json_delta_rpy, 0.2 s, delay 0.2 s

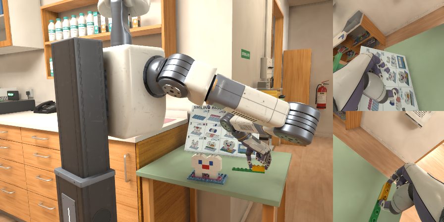R 485 -296 81, 14 5 -99, 37 -93 0, 27, tips 14 17 124, 14 73 125, 6 45 62, -10 43 55, -22 42 51. L 700 39 282, 0 0 -100, -51 86 0, 28, tips 16 -17 124, 15 -76 125, 6 -43 74, -10 -40 66, -21 -39 59. Base. Camera -473 -663 447, 74 66 -14, 67 -74 -3

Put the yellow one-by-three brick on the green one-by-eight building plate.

{"right": {"position": {"x": -4.5, "y": 22.7, "z": 37.2}, "rotation": {"roll": -0.1, "pitch": -0.1, "yaw": 16.0}, "grip": 0.12}}
